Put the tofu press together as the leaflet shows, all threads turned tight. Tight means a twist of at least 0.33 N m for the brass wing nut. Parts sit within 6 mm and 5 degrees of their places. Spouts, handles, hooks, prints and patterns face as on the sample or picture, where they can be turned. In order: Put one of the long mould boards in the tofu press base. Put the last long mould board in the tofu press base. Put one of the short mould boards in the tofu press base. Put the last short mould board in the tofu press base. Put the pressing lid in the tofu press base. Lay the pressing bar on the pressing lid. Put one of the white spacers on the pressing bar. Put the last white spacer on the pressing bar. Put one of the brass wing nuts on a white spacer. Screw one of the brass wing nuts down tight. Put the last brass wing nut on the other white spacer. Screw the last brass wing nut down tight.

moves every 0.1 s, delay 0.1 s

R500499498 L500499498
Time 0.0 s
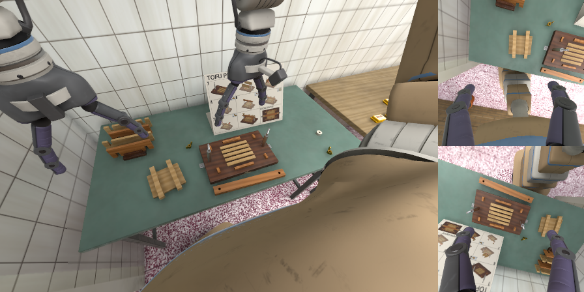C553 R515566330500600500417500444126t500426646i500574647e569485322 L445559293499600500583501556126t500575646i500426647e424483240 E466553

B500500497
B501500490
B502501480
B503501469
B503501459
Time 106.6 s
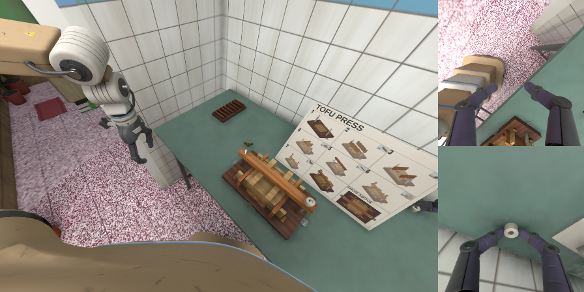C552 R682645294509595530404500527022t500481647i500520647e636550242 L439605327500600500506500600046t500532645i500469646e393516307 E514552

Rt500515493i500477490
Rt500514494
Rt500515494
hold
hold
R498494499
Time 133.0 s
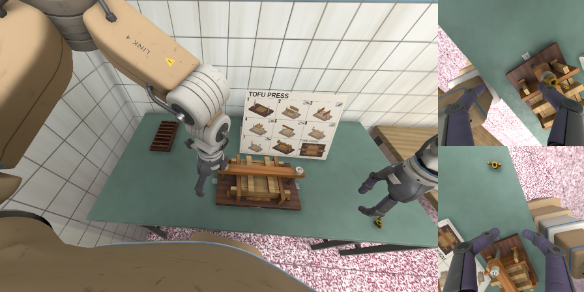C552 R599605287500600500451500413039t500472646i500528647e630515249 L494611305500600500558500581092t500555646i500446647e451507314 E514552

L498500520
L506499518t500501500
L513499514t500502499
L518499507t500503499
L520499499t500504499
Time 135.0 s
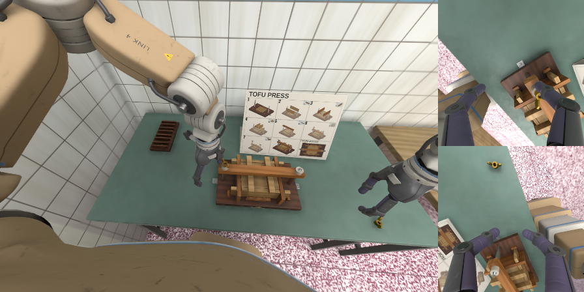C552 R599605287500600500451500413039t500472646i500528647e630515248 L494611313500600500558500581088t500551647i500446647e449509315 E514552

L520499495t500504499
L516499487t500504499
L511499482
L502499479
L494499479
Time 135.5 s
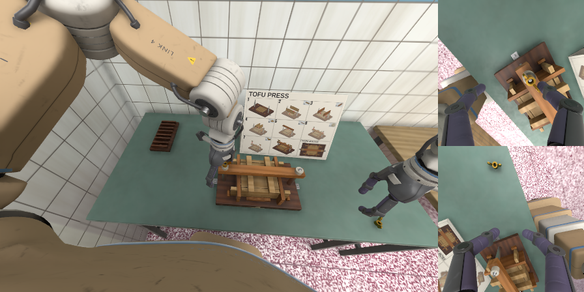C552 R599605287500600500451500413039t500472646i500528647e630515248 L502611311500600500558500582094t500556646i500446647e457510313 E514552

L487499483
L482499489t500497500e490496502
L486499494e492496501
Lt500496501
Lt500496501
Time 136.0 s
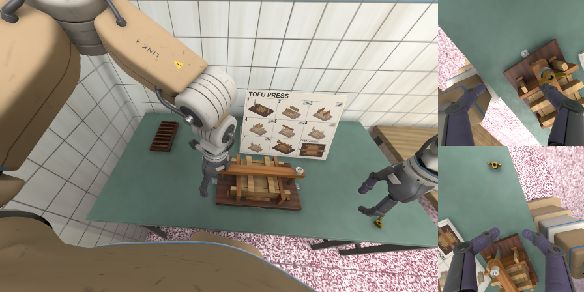C552 R599605287500600500451500413039t500472646i500528647e630515248 L497611304500600500558500581094t500557645i500446647e454509313 E514552

hold
L497499500t500497500
L490500502t500497500
L483500505
L483500511
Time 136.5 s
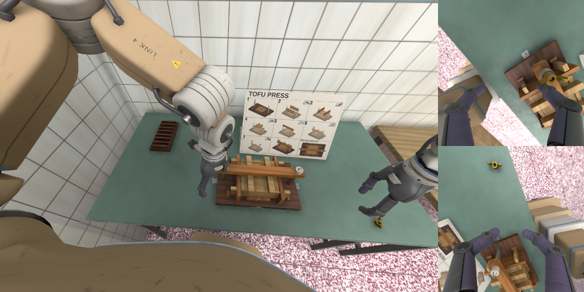C552 R599605287500600500451500413039t500472646i500528647e630515248 L496611304500600500558500581091t500554646i500446647e453508314 E514552

L488499517
L497499520t500501500
L505499519t500502500
L513499515t500503500
L518499509t500504500
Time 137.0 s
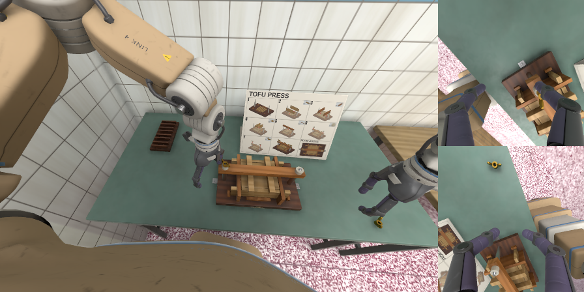C552 R599605287500600500451500413039t500472646i500528647e630515248 L493611312500600500558500581088t500551646i500446647e449509315 E514552

L519499499
L518499491t500504500
L514499484
L508499480
L498499479
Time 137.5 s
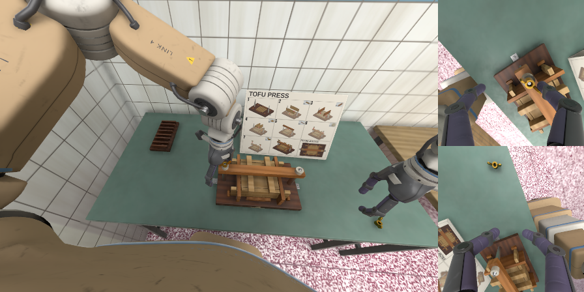C552 R599605287500600500451500413039t500472646i500528647e630515248 L502611312499600500558500582093t500556646i500446647e456511313 E514552

L491498481
L493491489t500498500
L499485498500499500500t500497500i500505500e498489496
L503484508500492500500t500497500i500511500e499490496
L504487517500485500500t500499500i500511500
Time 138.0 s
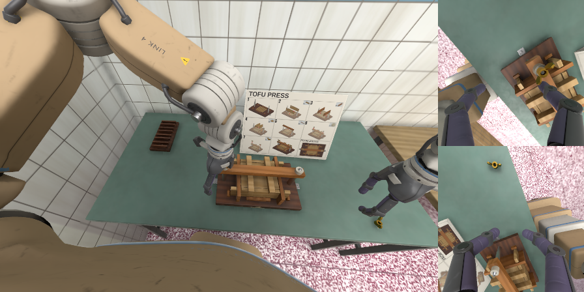C552 R599605287500600500451500413039t500472646i500528647e630515248 L501609305500600501558500582093t500557646i500447647e456508312 E514552

L505492525500481500500i500511500
L506496530500480500500i500512500
L505499527500480499500i500512500
L503500519500479500500i500512500
L501499510500471500500i500512500
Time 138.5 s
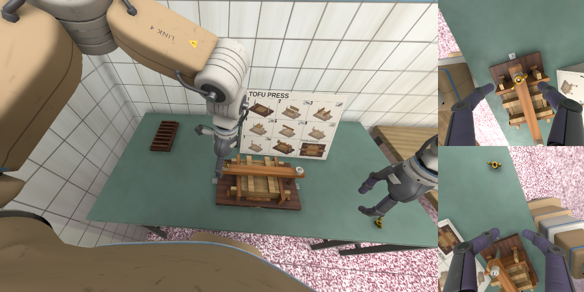C552 R599605287500600500451500413039t500472646i500528647e630515248 L504605318500600500530500595075t500556646i500464647e456509313 E514552

L500499503501463500500i500513500
L499499500501459500500t500494500i500506500
L498499499500458500500t500483500i500512496
L499499499500457500500t500491500i500505500e498506503
L499499499500457500500t500487500
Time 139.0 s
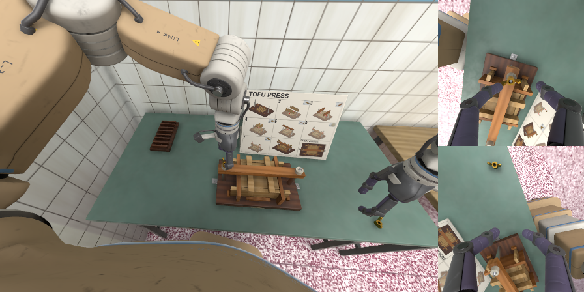C552 R599605287500600500451500413039t500472646i500528647e630515248 L505606321500600500467500595055t500550646i500478646e455513315 E514552

L499499498500457500500t500488500
L498499498500457500500t500488500
L498499499500457500500t500488500e501501500
L499499499500458500500t500488500
L499498499500458500500t500488500e502499499
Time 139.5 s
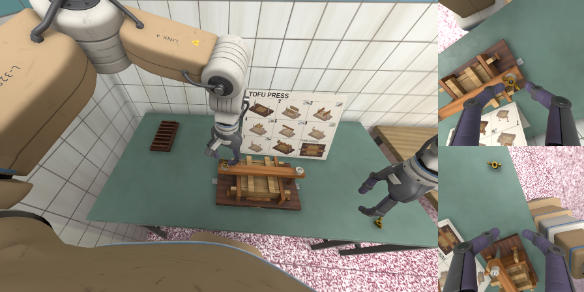C552 R599605287500600500451500413039t500472646i500528647e630515248 L505606320500600500411500546033t500531646i500482647e454516316 E514552

L499499499500457500500t500489496i500517493e502499499
L498498500500458500500t500496500i500500499
L498500499500461500500t500499500i500498500
L498505499500477500500t500501502
L498510499500496500500
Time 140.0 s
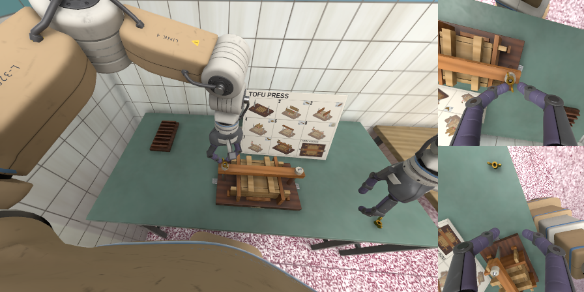C552 R599605287500600500451500413039t500472646i500528647e630515248 L505606320500600500403500475016t500519645i500486645e454517316 E514552

L499512499500511500500i500498501
L499510499500518500500
L499505499501526500500
L499501499500533499500
L499499499500541499500
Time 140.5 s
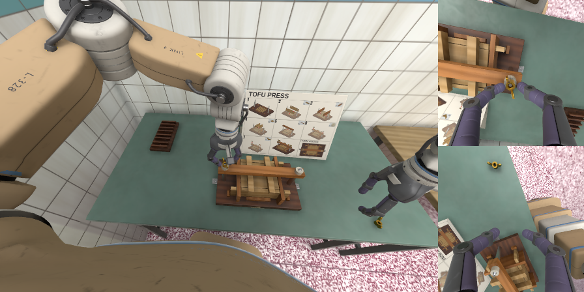C552 R599605287500600500451500413039t500472646i500528647e630515248 L505611320500600500400500491021t500519646i500482647e456520317 E514552

L499498499500548500500
L498498499501553500500
L499499499500553500500
L499499499500553499500e504490495
L498499499500553500500
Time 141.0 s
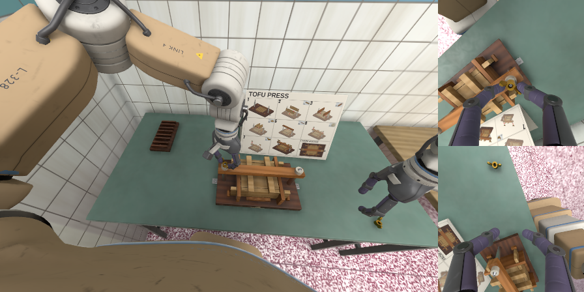C552 R599605287500600500451500413039t500472646i500528647e630515248 L505611321500600501427500568021t500519646i500482647e456516315 E514552

L498498499500553500500
L499498499500553500500
L499499499500553499500e506489493
L498499499500553499500
L498499499500553500500t500499500
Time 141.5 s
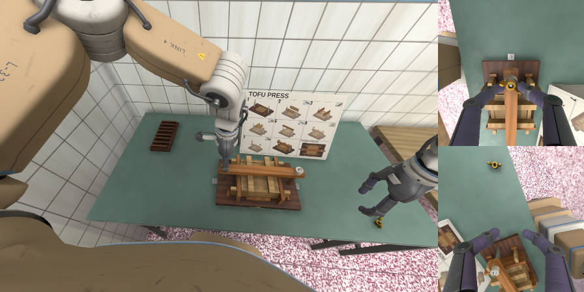C552 R599605287500600500451500413039t500472646i500528647e630515248 L505611321500600500512500599021t500519646i500481647e459510312 E514552

L498499499501552500500e504498497
L499498499501553500500
L499499499500553500500i500501499e501500499
L499499499500553500500t500499499e500502501
L499499499500552499500e499504503
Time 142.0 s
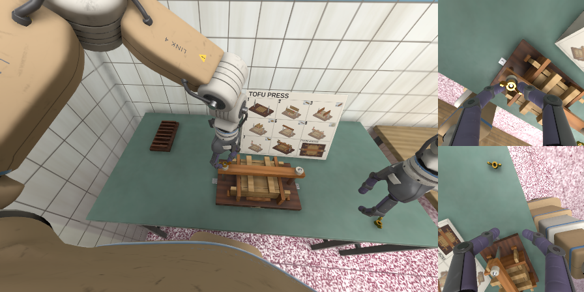C552 R599605287500600500451500413039t500472646i500528647e630515248 L505611320500600501587500549021t500519646i500481647e460507310 E514552

L499498499500541500500e499503502
L498498499500528500500
L498499499500514500500
R499498499 Lt500497499i500504499
L499499499500501500500t500494498i500508497
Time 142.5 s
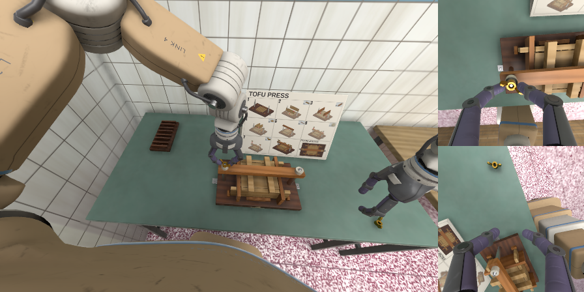C552 R599605287500600500451500413039t500472646i500528647e630515248 L505611320500600500599500489021t500519646i500482646e460507310 E514552

Lt500495498i500506498
Lt500496499
Lt500499500i500502500
Li500501500
L498498499500507500500
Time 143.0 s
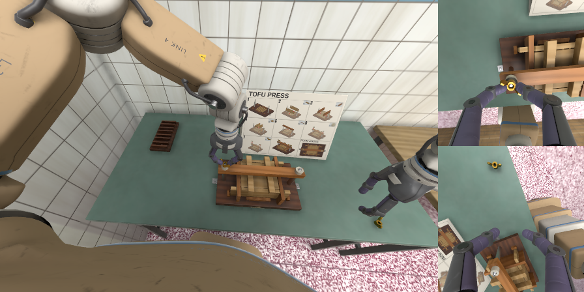C552 R599605287500600500451500413039t500472646i500528647e630515248 L505611321500600500599500488014t500516645i500485645e460508310 E514552

L498498499500521500500e500500500
L499499499500532500500
L499499499500537499500t500499500i500500501e501501500
L499499499500538499500e499503502
L498499499500538500500t500500501i500499500
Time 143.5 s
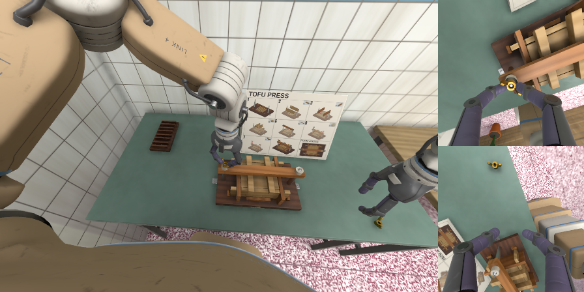C552 R599605287500600500451500413039t500472646i500528647e630515248 L505611321500600500588500452015t500516645i500485645e460507310 E514552

L498499499500538500500e501502501
L499499499500538500500t500501500i500499500
L499499499500535500500e501501500
L498499499501528500500
L498499499500519499500
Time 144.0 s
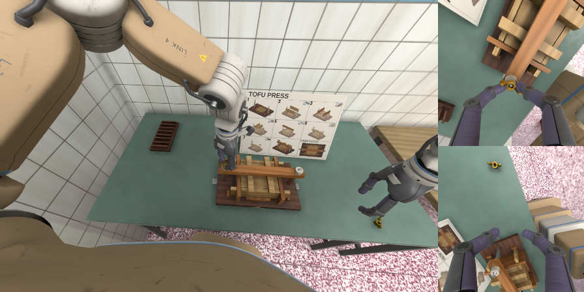C552 R599605287500600500451500413039t500472646i500528647e630515248 L505611321500600500540500408017t500517646i500483646e461507310 E514552

L498498499500509500500
hold
L499499499
hold
L499499499500508499500
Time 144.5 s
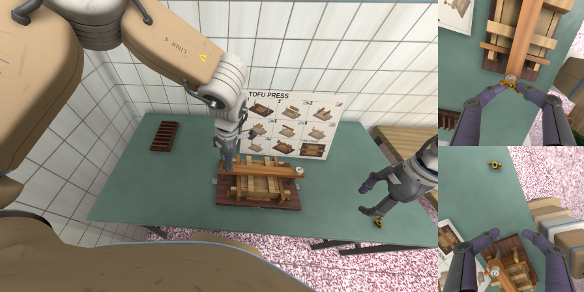C552 R599605287500600500451500413039t500472646i500528647e630515248 L505611320500600500523500403018t500518646i500483646e461507310 E514552

L499499499500521499500
L498499499500532500500
L499498499500536500500
L499499499500529500500
L499499499500515500500
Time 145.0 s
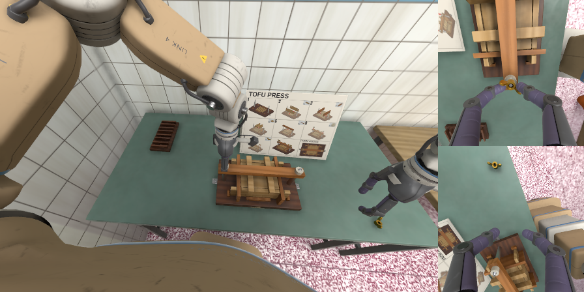C552 R599605287500600500451500413039t500472646i500528647e630515248 L505611320500600500485500401018t500518646i500483646e462505308 E514552

hold
hold
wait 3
L499499500
hold
hold
